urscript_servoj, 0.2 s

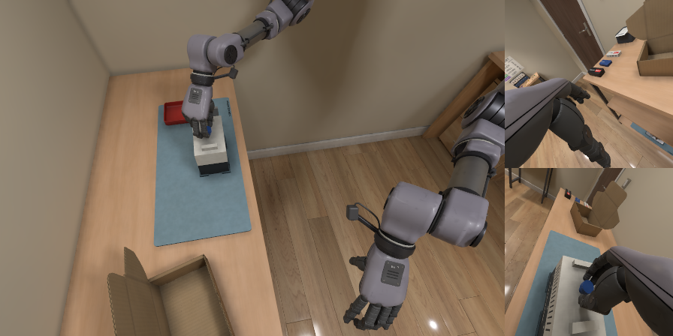R joints 1 28 94 42 -61 -24, 474 -393 151, -2 0 -100, 92 39 -1, 26, tips 14 26 124, 22 67 125, 5 67 125, -11 40 62, -27 38 56. L joints 17 -3 82 161 60 -149, 599 164 162, 10 -4 -99, -90 -43 -7, 96, tips 15 12 123, 26 -105 124, 5 -106 125, -16 -106 122, -40 -102 103. Torso joints 777. Base. Camera 782 39 749, -41 -33 -85, -63 77 0
servoj([0.0116, 0.4848, 1.6484, 0.7352, -1.0663, -0.4208]) # right
rq_move(186) # right
set_thumb([0.014, 0.026, 0.124]) # right
set_index([0.022, 0.067, 0.125]) # right
set_middle([0.005, 0.067, 0.125]) # right
set_ring([-0.011, 0.040, 0.062]) # right
set_little([-0.027, 0.038, 0.056]) # right
servoj([0.2932, -0.0561, 1.4255, 2.8098, 1.0496, -2.6056]) # left
rq_move(0) # left
set_thumb([0.015, 0.012, 0.123]) # left
set_index([0.026, -0.105, 0.124]) # left
set_middle([0.005, -0.106, 0.125]) # left
set_ring([-0.016, -0.106, 0.122]) # left
set_little([-0.040, -0.102, 0.103]) # left
set_torso([0.777])
set_base([0.000, 0.000, 0.0000])

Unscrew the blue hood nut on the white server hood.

servoj([-0.0388, 0.3306, 1.6967, 0.2181, -1.0120, 0.1896]) # right
rq_move(187) # right
set_thumb([0.014, 0.026, 0.125]) # right
set_ring([-0.012, 0.040, 0.065]) # right
set_little([-0.027, 0.038, 0.058]) # right
servoj([0.2927, -0.0564, 1.4260, 2.8084, 1.0486, -2.6052]) # left
